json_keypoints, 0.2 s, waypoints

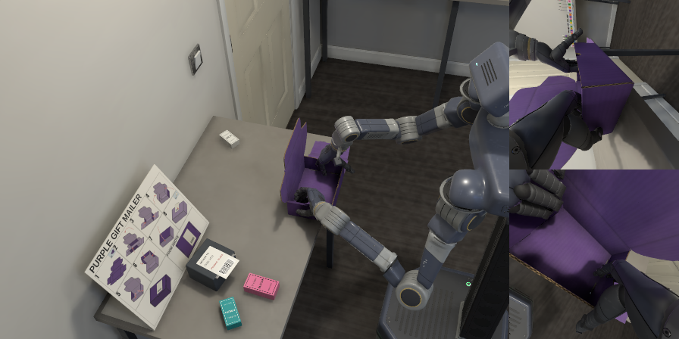R 486 -88 906, -35 -16 -92, 94 0 -35, 95, tips 15 -9 124, 20 98 126, 5 104 125, -13 104 121, -29 102 104. L 561 112 914, 77 -2 -64, -3 100 -7, 21, tips 16 -32 123, 21 -71 124, 4 -65 125, -12 -66 121, -28 -68 109. Base. Camera 172 1191 2377, 30 -60 -74, -93 -35 -9
{"right": {"points": [527.9, -69.7, 1017.1, 432.4, -88.7, 926.4, 539.9, -88.1, 885.9], "thumb": [14.6, -8.6, 124.1], "index": [20.4, 98.2, 126.4], "middle": [4.9, 104.4, 125.0], "ring": [-13.3, 104.2, 121.3], "little": [-28.5, 101.8, 103.7]}, "left": {"points": [469.4, 114.3, 991.2, 560.8, 132.2, 912.8, 562.1, 91.2, 915.7], "thumb": [15.6, -31.9, 122.9], "index": [21.1, -71.2, 124.3], "middle": [4.0, -64.6, 124.8], "ring": [-12.1, -65.6, 121.5], "little": [-27.5, -67.7, 109.3]}, "base": [0.0, 0.0, 0.000]}

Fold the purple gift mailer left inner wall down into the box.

{"right": {"points": [531.8, -69.1, 1002.1, 432.6, -89.7, 915.5, 539.5, -89.9, 870.7], "thumb": [14.7, -9.4, 123.5], "index": [26.5, 126.5, 113.3], "middle": [-1.0, 105.3, 125.0], "ring": [-8.8, 101.4, 122.1], "little": [-28.4, 101.9, 103.6]}, "left": {"points": [470.7, 122.0, 991.2, 562.3, 124.4, 912.7, 563.1, 99.4, 917.0], "thumb": [15.6, -43.8, 119.5], "index": [21.1, -67.2, 123.9], "middle": [4.6, -57.4, 122.8], "ring": [-12.2, -65.0, 121.5], "little": [-27.4, -67.5, 109.3]}, "base": [0.1, 0.0, 0.000]}
